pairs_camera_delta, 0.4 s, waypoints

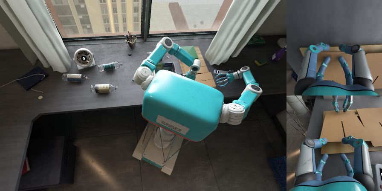R 638 -118 1380, -85 32 42, 32 -33 89, 52, tips 0 -32 123, 34 0 123, 0 34 123, -34 0 123. L 390 -121 1407, -4 50 87, -76 -57 29, 36, tips 0 25 123, 25 0 123, 0 -25 123, -25 0 123. Base. Camera 1930, 4 -50 -87

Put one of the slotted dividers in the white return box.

R: position x=-30 y=+3 z=+1 grip=-13 thumb thumb_x=+0 thumb_y=+8 thumb_z=+0 index index_x=-6 index_y=+0 index_z=+0 middle middle_x=+0 middle_y=-6 middle_z=+0 ring ring_x=+6 ring_y=+0 ring_z=+0 | L: position x=+0 y=+0 z=+0 grip=+1 thumb thumb_x=+0 thumb_y=+0 thumb_z=+0 index index_x=+0 index_y=+0 index_z=+0 middle middle_x=+0 middle_y=+0 middle_z=+0 ring ring_x=+0 ring_y=+0 ring_z=+0
